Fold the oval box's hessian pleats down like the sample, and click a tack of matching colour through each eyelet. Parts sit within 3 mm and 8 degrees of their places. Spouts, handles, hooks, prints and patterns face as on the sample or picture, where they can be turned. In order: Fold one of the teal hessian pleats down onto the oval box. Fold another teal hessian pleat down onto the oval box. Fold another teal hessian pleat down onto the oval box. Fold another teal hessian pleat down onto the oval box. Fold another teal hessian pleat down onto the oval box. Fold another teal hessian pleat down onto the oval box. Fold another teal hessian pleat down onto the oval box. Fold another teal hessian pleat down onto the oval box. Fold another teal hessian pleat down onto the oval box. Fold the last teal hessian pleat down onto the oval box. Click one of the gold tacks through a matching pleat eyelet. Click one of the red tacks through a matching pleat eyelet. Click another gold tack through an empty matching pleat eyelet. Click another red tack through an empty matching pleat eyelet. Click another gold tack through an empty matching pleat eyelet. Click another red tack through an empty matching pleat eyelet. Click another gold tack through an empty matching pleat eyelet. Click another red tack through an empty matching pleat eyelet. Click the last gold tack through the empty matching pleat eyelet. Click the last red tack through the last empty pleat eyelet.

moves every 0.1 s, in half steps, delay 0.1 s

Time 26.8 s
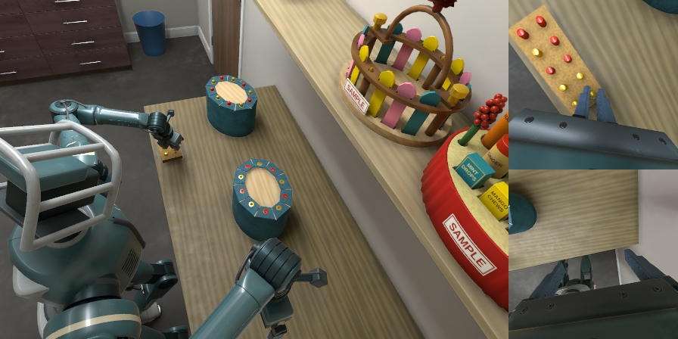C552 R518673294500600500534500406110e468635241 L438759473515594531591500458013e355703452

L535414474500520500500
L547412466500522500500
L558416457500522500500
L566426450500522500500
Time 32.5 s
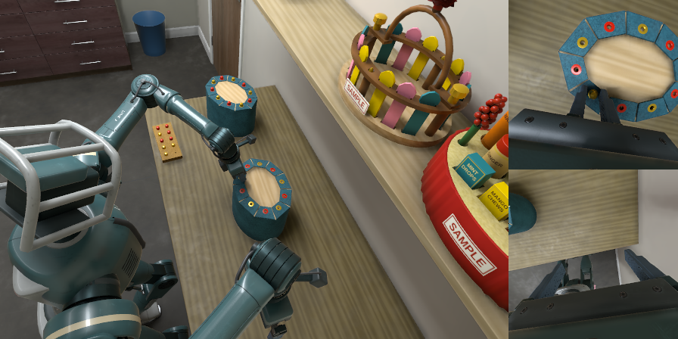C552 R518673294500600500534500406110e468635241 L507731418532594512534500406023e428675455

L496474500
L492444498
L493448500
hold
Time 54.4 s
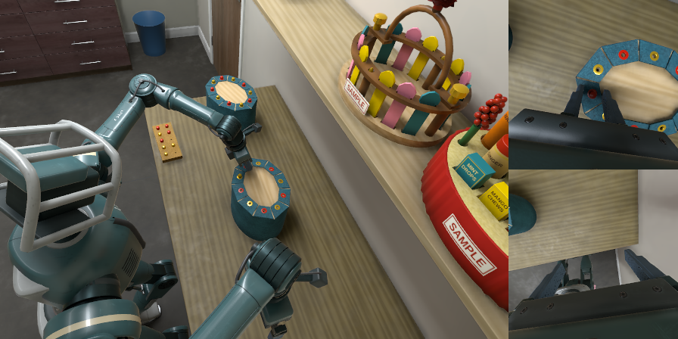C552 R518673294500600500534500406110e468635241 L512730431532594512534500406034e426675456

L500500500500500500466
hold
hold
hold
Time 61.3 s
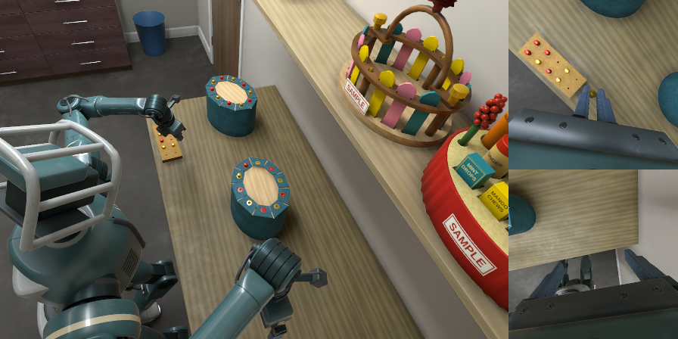C552 R518673294500600500534500406110e468635241 L447733463520594528580501440014e361701456

L596458465499518498500
L600466464499520498500
L602472463499520498500
L602476463500520500500e597438502
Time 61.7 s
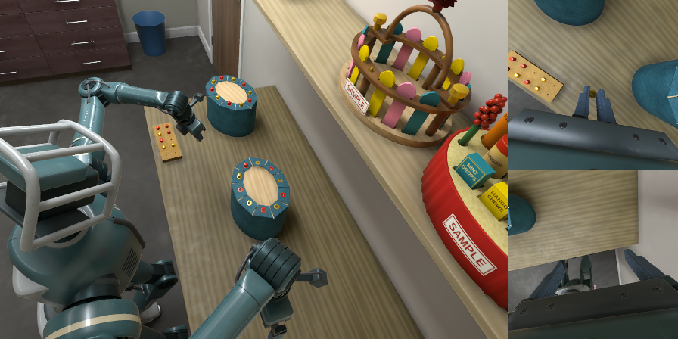C552 R518673294500600500534500406110e468635241 L468724455524594524570500429014e381687463

L604482462500520500500e597446494
L604486462501520497500e598458487
L603492461499518498500e595466482
L604494462499518498500
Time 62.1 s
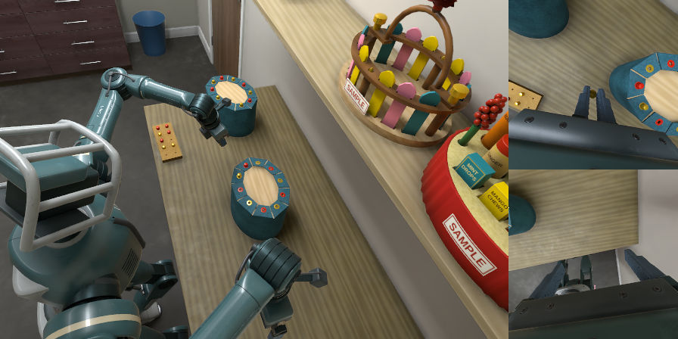C552 R518673294500600500534500406110e468635241 L490721447527594520559500419014e403676462

L604498462502520499500
L602500463502520499500
L591502465499520498500
L575508473499520498500
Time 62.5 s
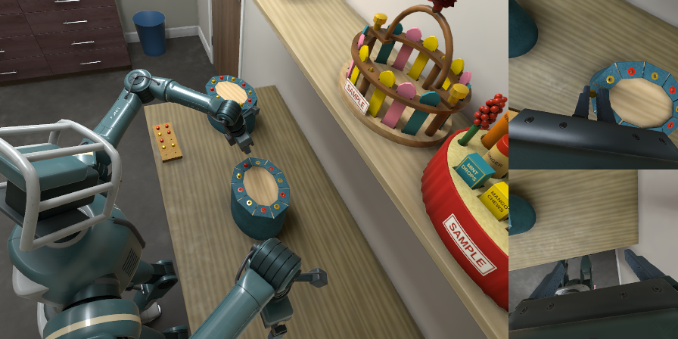C552 R518673294500600500534500406110e468635241 L512720438530594516547500412014e423671456

L552516482501520497500
L531520490502518499500
L514514496500512500500
L504506500
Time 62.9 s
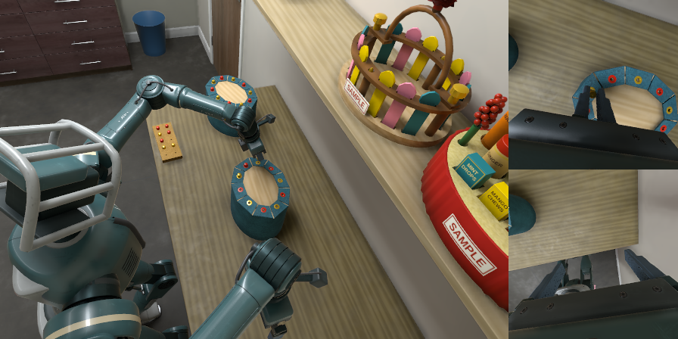C552 R518673294500600500534500406110e468635241 L522724435532594512535500406014e433673452

hold
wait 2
L497504502
L495506503
L495508503
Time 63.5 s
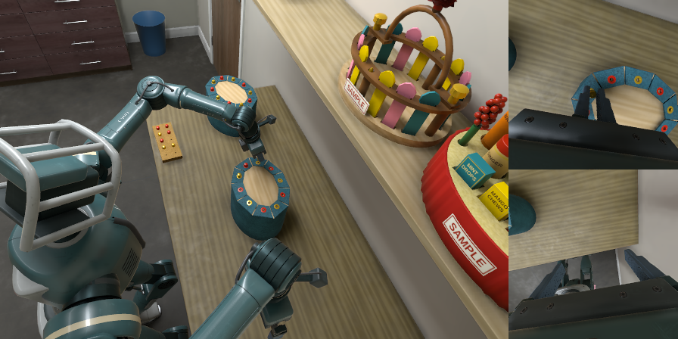C552 R518673294500600500534500406110e468635241 L522724435532594511534500406014e434673452

L498510501
L500514500
L500518500
L498522501
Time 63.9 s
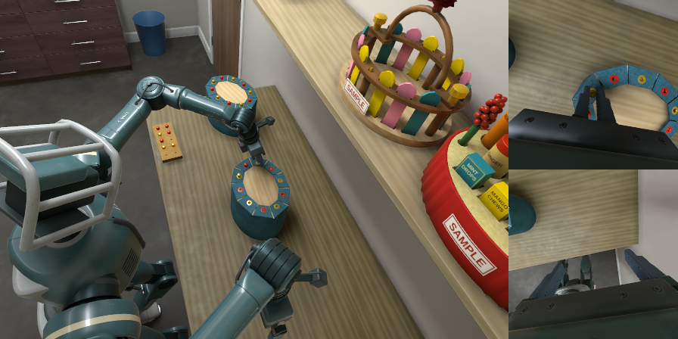C552 R518673294500600500534500406110e468635241 L522726435532594511534500406014e433674452

L498520501
L499512498
hold
hold
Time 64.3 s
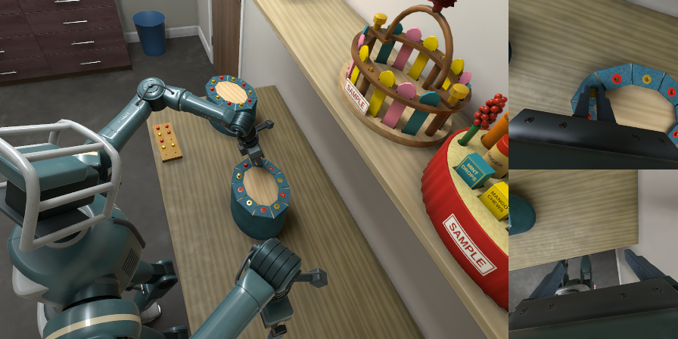C552 R518673294500600500534500406110e468635241 L522730435532594512534500406014e433676453

hold
L500500500
L500496500
hold
L500496500500500500534
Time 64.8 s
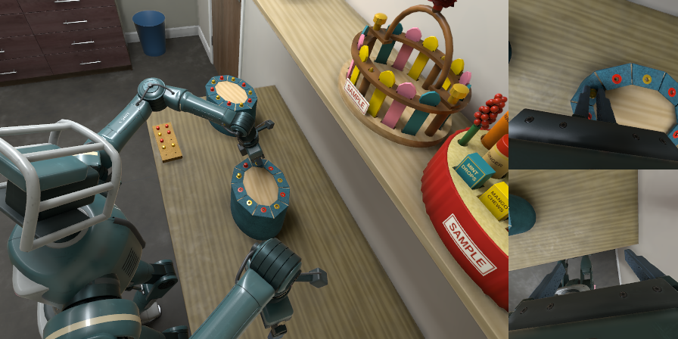C552 R518673294500600500534500406110e468635241 L522730435532594511534500406014e433676453

hold
hold
hold
L500500500
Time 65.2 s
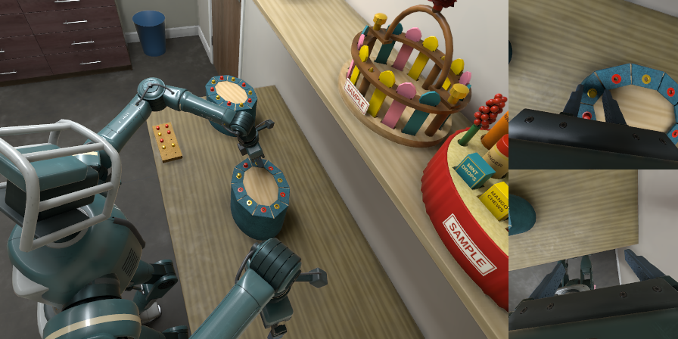C552 R518673294500600500534500406110e468635241 L522729435532594512534500406040e433676452

hold
L500496500e501492497
L500476500e500484496
L500456500500500500473e497480495
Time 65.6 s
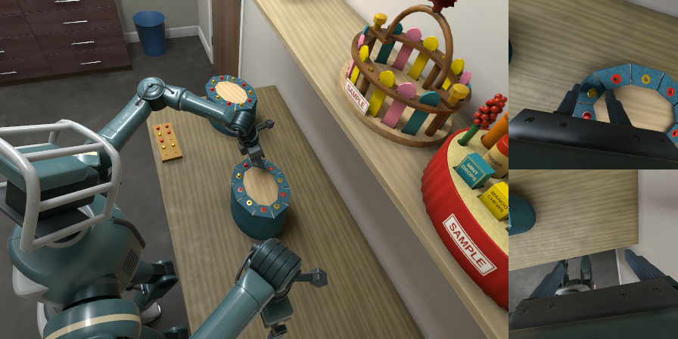C552 R518673294500600500534500406110e468635241 L522729435532594511534500406048e433675452

L500464504
L501486509
hold
L501502502
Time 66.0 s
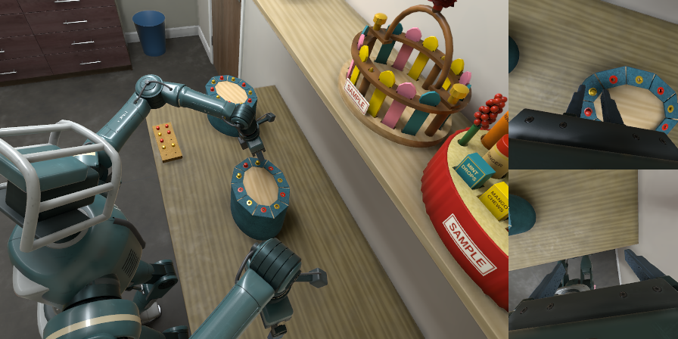C552 R518673294500600500534500406110e468635241 L522723436532594511534500406025e433672452

L500502500500500500479
hold
hold
hold
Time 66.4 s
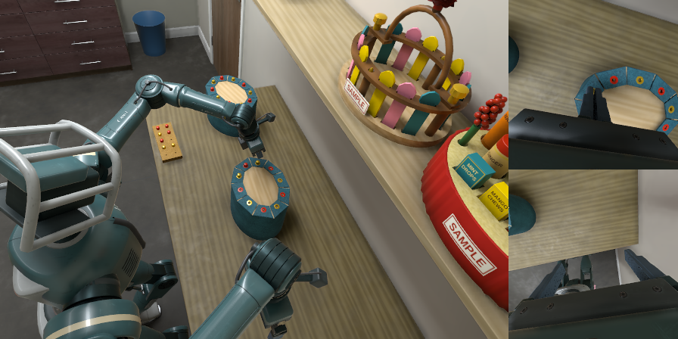C552 R518673294500600500534500406110e468635241 L522723436532594511534500406000e433672452

hold
hold
L503512498
L506524494
L504524495
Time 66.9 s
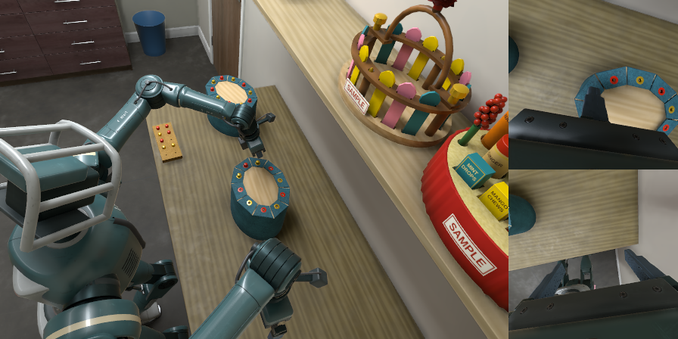C552 R518673294500600500534500406110e468635241 L522724436532594511534500406000e433673452

L501514497
L500506500
L500504500
L500506500
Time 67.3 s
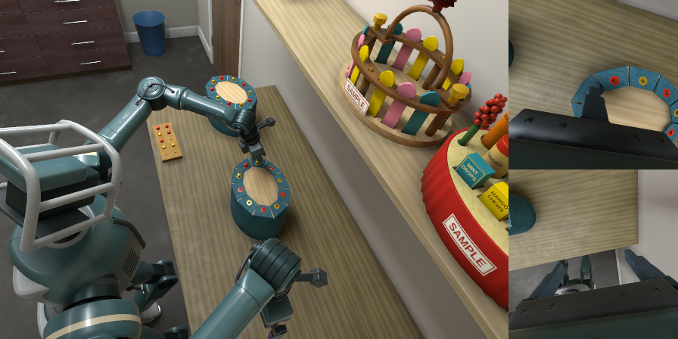C552 R518673294500600500534500406110e468635241 L523727435532594511534500406000e434674452

L500508500
hold
hold
hold
L501530502
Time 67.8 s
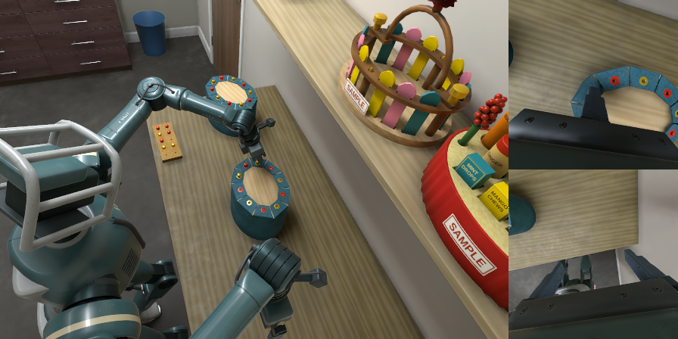C552 R518673294500600500534500406110e468635241 L523728435532594511534500406000e434674452

L504550502
L504554502
L504548502
L501520502499500505500
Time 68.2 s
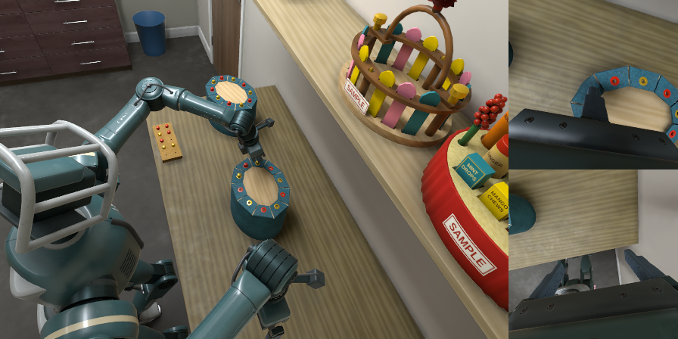C552 R517672293501600501534500406110e468635241 L523728435534593512534500406000e434675452

L498490501
L500472500
L502460499
L499474498
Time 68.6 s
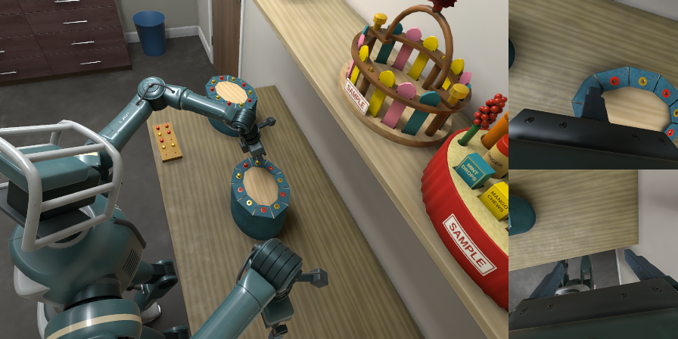C552 R518673294500600500534500406110e468636241 L523726435532594512534500406000e434674452

hold
hold
hold
hold
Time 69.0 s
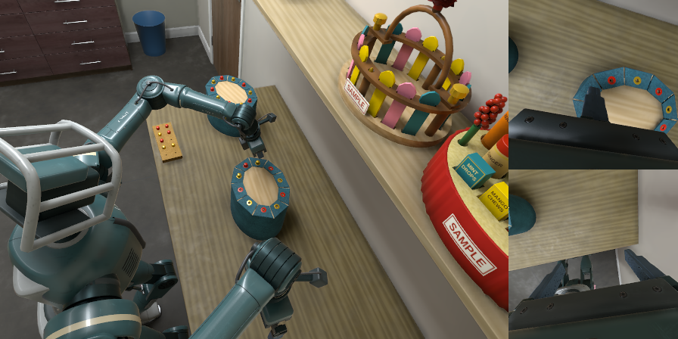C552 R518673294500600500534500406110e468635241 L523722435532594511534500406000e434673451

L497510499
L493518500500500500534
hold
L497504499
hold
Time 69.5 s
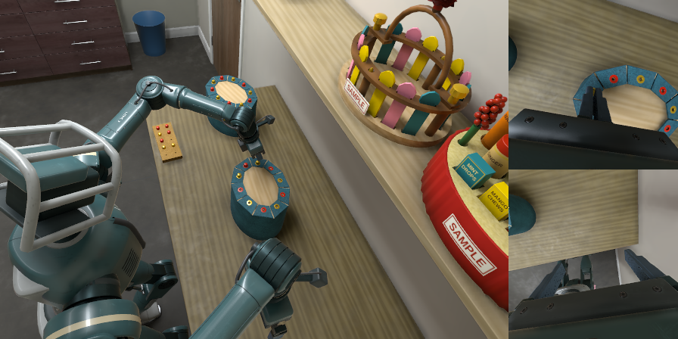C552 R518673294500600500534500406110e468635241 L522725435532594512534500406008e433674452

hold
hold
L500504500
L500516500
